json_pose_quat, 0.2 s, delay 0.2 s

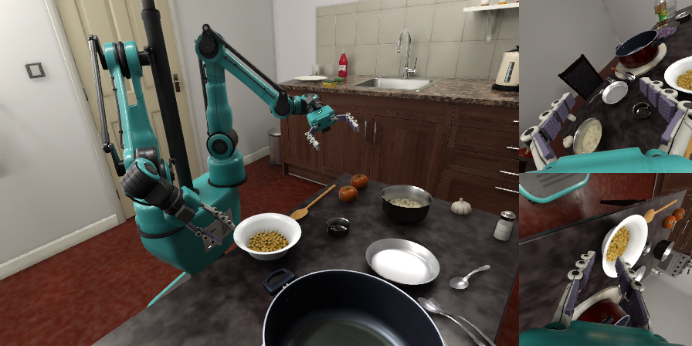R 327 -214 875, 37 52 -77, 45 62 64, 42. L 513 155 1036, 68 -71 -21, -73 -60 -33, 116. Camera 804 -706 1354, -51 75 -42, 84 53 -8
{"right": {"position": [0.327, -0.214, 0.875], "rotation": [0.104, 0.291, 0.895, 0.322], "gripper": 0.042}, "left": {"position": [0.513, 0.155, 1.036], "rotation": [0.144, 0.652, -0.425, 0.611], "gripper": 0.116}}

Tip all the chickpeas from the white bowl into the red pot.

{"right": {"position": [0.350, -0.180, 0.827]}, "left": {"position": [0.513, 0.154, 1.036], "rotation": [0.144, 0.652, -0.425, 0.612]}}
